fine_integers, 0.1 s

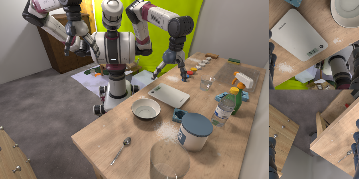R 516 -120 301, -1 0 -100, 0 100 0, 126, tips 0 -75 145, 23 74 147, 0 74 147, -23 74 147. L 608 302 211, -10 0 -100, 0 -100 0, 126, tips 0 76 145, 23 -74 147, 0 -74 147, -23 -74 147. Camera 1181 98 554, -81 5 -59, 5 100 1
51643,-11974,30092,-17,-31287,-27,12610,0,-7530,14509,2303,7363,14674,0,7363,14674,-2303,7363,14674,60767,30160,21130,31364,-2,-1569,12610,0,7572,14487,2303,-7408,14653,0,-7408,14653,-2303,-7408,14653

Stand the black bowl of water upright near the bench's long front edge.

51108,-12066,30292,0,-31370,10,12610,0,-7528,14510,2303,7360,14675,0,7360,14675,-2303,7360,14675,61222,30152,19912,31354,-13,-1874,12610,0,7572,14487,2303,-7408,14653,0,-7408,14653,-2303,-7408,14653
